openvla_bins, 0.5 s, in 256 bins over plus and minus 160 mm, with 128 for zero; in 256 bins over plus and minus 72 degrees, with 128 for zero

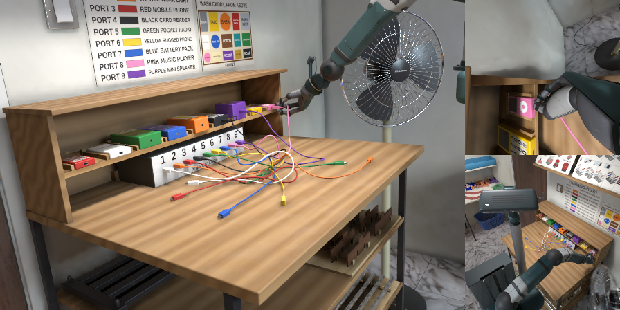R 166 -176 1480, -94 21 25, 33 61 72, 0, tips 20 44 122, 23 51 124, 3 55 124. Base. Camera 1117, -8 -96 -25

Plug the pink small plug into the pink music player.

126 127 129 127 129 130 0 128 128 128 128 127 127 128 129 128 128 128 128
